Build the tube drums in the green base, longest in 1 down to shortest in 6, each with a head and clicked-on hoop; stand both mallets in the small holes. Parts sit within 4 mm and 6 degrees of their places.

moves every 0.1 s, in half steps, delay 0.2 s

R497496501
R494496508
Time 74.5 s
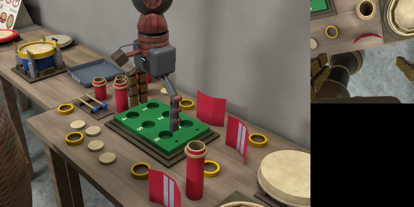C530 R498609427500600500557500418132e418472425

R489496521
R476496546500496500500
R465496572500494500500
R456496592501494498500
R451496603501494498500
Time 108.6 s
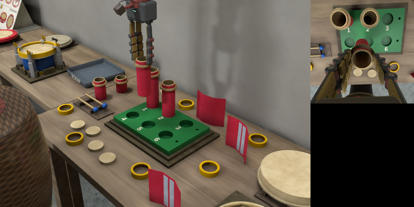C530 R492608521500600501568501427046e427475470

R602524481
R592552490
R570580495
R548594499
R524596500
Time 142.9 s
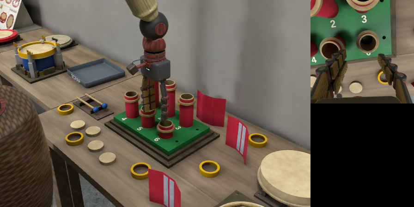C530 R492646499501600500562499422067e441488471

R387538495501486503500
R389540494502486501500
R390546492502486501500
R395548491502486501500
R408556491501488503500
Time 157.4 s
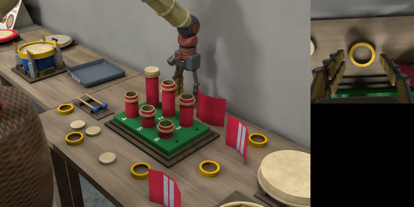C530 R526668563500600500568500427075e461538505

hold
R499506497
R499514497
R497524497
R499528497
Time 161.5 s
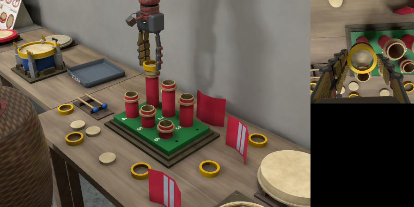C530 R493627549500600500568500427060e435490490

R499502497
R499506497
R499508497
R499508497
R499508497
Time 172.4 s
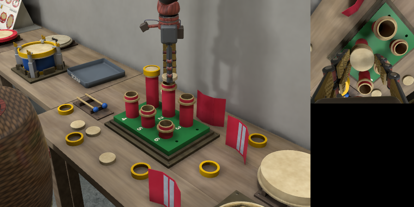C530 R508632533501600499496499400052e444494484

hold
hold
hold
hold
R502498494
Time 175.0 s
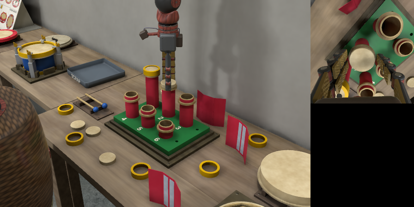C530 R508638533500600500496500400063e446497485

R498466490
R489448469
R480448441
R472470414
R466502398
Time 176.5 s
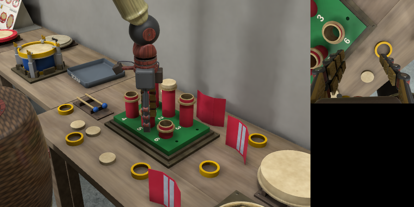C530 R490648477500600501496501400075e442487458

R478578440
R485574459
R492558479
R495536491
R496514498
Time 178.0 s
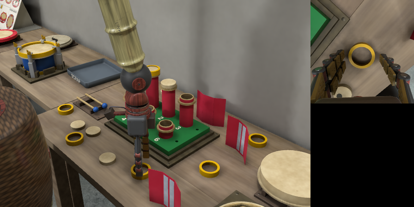C530 R485672463500600500496500400075e455503455

R497512501501500498477
R496504500
R498500499
R498498499
hold
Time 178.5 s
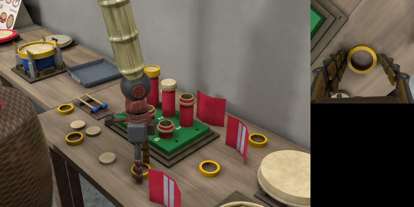C530 R485676463500600500496500400068e457506455

hold
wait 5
R497498501
hold
hold
hold
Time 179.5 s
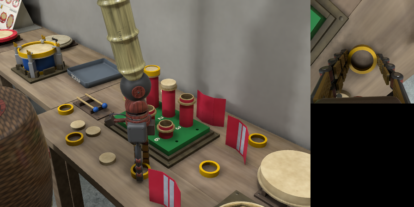C530 R485676463500600500496500400060e457506455

R499484502
R500466504
R505438518
R508418532500502500500
R516406553500504500500
R521410568499504502500
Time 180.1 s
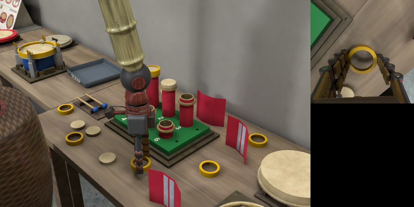C530 R486666467501600500496500400060e451498456

R527418579499504502500
R528426586501504503500
R531430590502504501500
R532434592502506501500
R531438594
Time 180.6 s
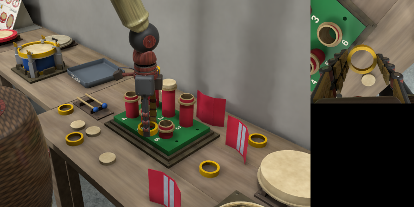C530 R493646486500600499492499400060e442488463

R530442596502506501500
R531446599
R533450599502506501500
R535454600503506499500
R533460599503506499500
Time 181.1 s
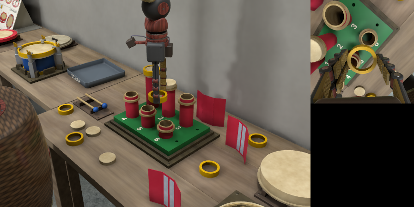C530 R501633511500600499487499401060e440486473

R528478591501504498500
R526498577500504500500
R517516547
R509522519503502499500
R500514500
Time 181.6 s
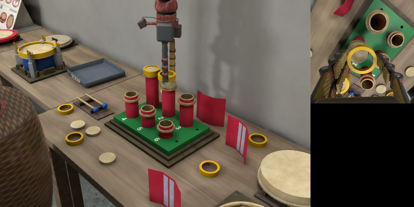C530 R507629532500600499483499401060e442491482

hold
hold
hold
hold
hold
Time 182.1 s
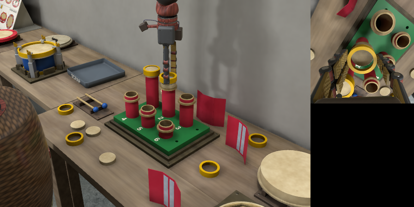C530 R508632533500600500483500401060e444493484

hold
R501496494
R501496494
hold
hold
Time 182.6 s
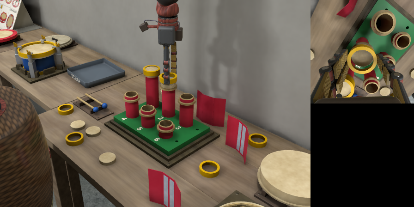C530 R508632533500600500483500401060e444493484

hold
R499500497
R499504497
R500508496
R500510496
R499510497
R499508497
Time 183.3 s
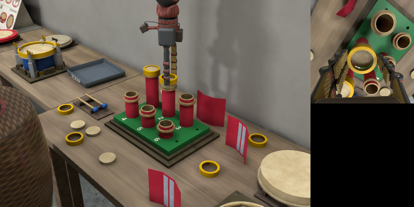C530 R508633533500600500483500401060e445495484

R499508497
R499508497
R499510497
R499510497
R498510495
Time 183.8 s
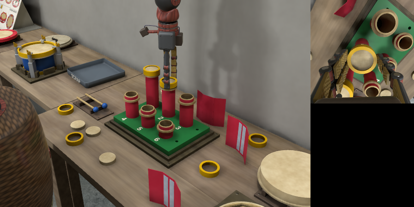C530 R508637533500600500483500401060e446496485

R500512496
hold
hold
hold
R497504497
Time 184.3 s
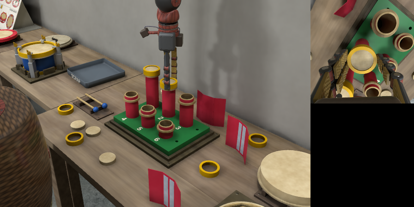C530 R508637533500600500483500401060e446497485

R497498497
R497492497
R498488495
R498486495
hold
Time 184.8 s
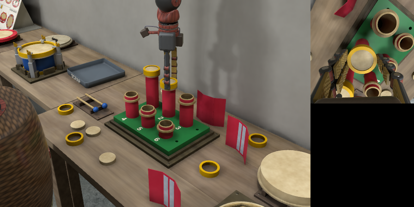C530 R508636533500600500483500401060e445496485

hold
hold
hold
R501504498
R501508498500500500510
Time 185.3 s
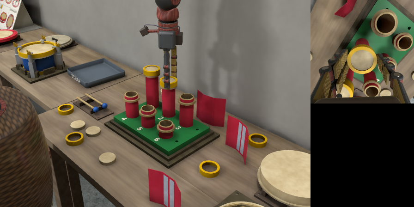C530 R508636533500600500483500401060e445496485

R499506497
hold
hold
hold
hold
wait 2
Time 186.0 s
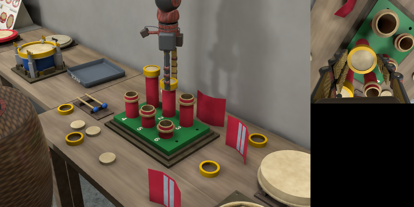C530 R508637533500600500483500401060e446496485

hold
hold
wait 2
R498484495
R495468491
R480448476502498501500
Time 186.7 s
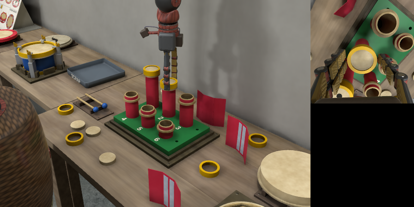C530 R508637533500600500483500401070e446496485

R458444456500496500497
R437466434500496500500
R425498422500496500500
R423530416499494502500
R428540421499494502500
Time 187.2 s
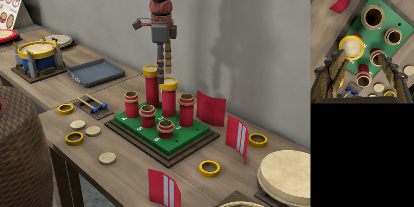C530 R501628526501600501485501401069e438486478

R429550423499494502500
R430552426499496502500
R428556425499496502500
R430556426500494500500
R430558426498494499500
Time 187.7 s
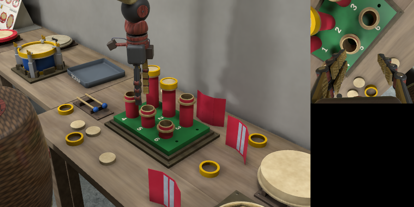C530 R481640504500600501490501401067e432483470

R433560428498496499500
R436564431500496500500
R438570436500496500500
R448570445499496502500
R461568459
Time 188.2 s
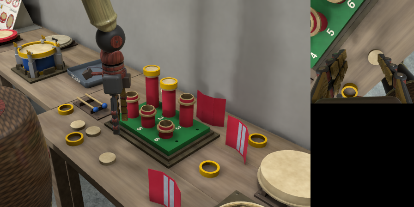C530 R465656487500600501494501400067e435489468

R478552475500498500500
R488534488
R497512497
hold
hold
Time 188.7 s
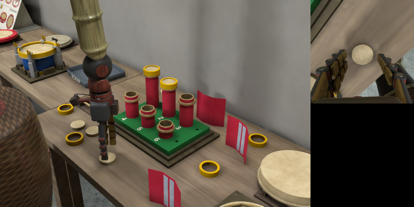C530 R458670480500600500496500400067e441498469

hold
R501498498
R501502498
R499506497
R499514497
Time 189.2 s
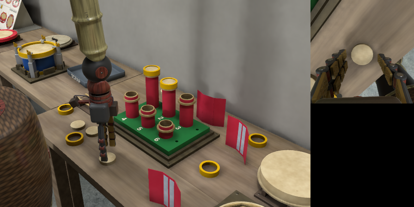C530 R458670480500600500496500400067e441498469

R499524497
R498526499
R498518499
R501508498500500500486
R499504497
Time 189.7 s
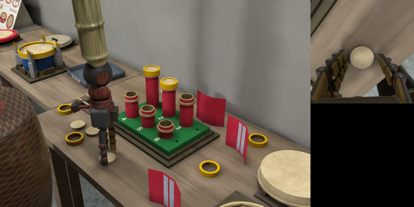C530 R458675480500600500496500400067e444503471

hold
hold
hold
hold
hold
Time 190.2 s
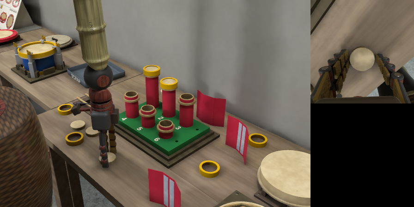C530 R458677480500600500496500400053e444504471

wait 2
R501484498
R504468500
R520442509
R536426518
R558420532
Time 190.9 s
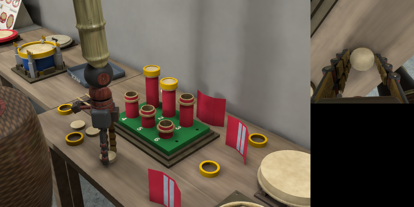C530 R458673480500600500496500400053e442499470

R569424537500500500500
R579432543
R585436546
R589444547
R589446547
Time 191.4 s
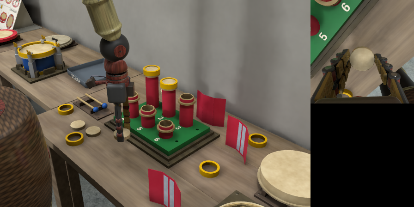C530 R474655489500600500496500400053e438489468

R589448547
R589448547
R589450547
R589452547
R590454548
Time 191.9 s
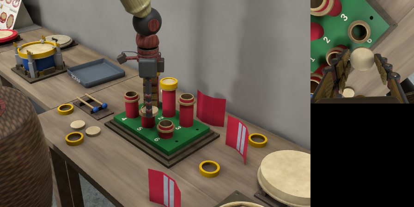C530 R497642502500600500496500400053e442489471

R590462548
R583480545
R569502537
R541516522
R518520508
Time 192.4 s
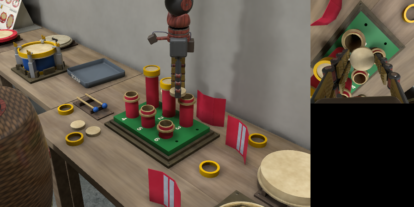C530 R519634514499600500496500400053e451496476

R503512499
R497502497
hold
hold
hold
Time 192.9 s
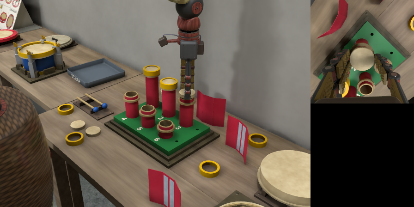C530 R523638516500600500496500400053e454498477

hold
hold
hold
R497500497
R497506497
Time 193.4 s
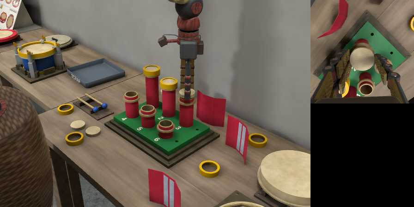C530 R523638517500600500496500400053e454499477

R497512497
R498514499
R498512499
R498510499500500500510
R499504497
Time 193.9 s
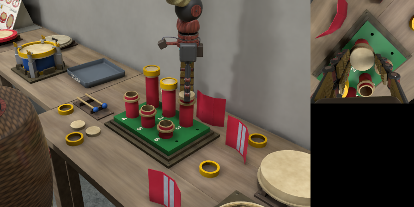C530 R523641517500600500496500400053e455500477

hold
hold
hold
hold
hold
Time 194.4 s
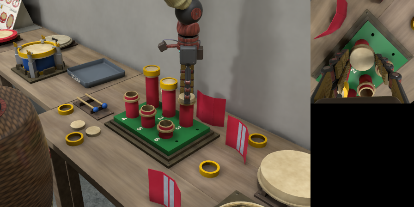C530 R523642516500600500496500400063e455501478

hold
hold
hold
R496496498
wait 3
R500482496500500500512
R501466487
R509454458
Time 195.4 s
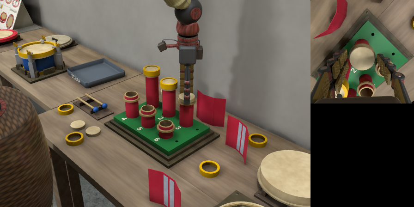C530 R523642517500600500496500400063e455500477

R517460427
R525482402
R528510390
R530534386
R530544391
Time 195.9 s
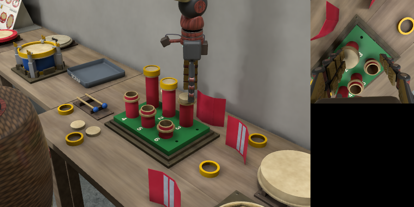C530 R527635502500600500496500400075e455496467

R528548395
R526552400
R522566409
R516580422
R511588444
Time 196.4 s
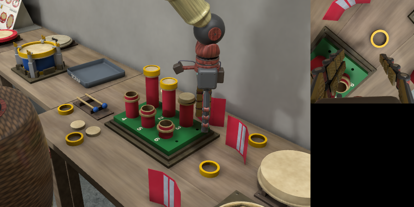C530 R535647475499600501496501400075e464504455

R508584466
R501564487
R499538497
R497514501
hold
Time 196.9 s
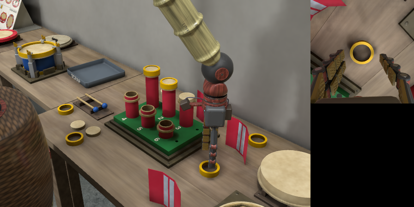C530 R538667464499600500496500400075e472516452

hold
R497496501
hold
hold
hold
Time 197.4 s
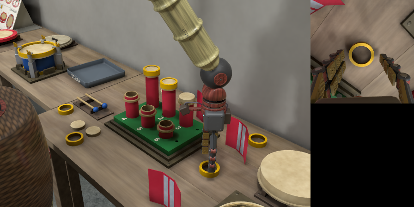C530 R538669465500600500496500400075e472517452

R497496503
R496496505
hold
hold
hold
R496504498
